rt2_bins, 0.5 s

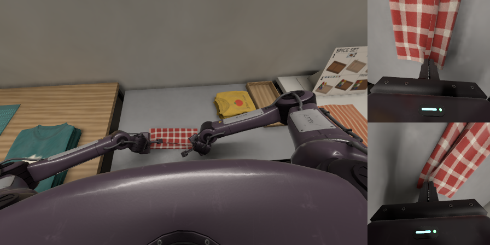R 345 -100 775, 34 0 -94, 81 50 29, 2. L 379 179 775, 33 0 -94, -94 6 -33, 2. Base. Head -6 62. Camera 119 -5 1495, 47 -5 -88, -10 -100 0

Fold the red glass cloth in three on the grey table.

0 130 128 127 128 128 129 255 129 128 127 128 128 128 255 128 128 128 128 128
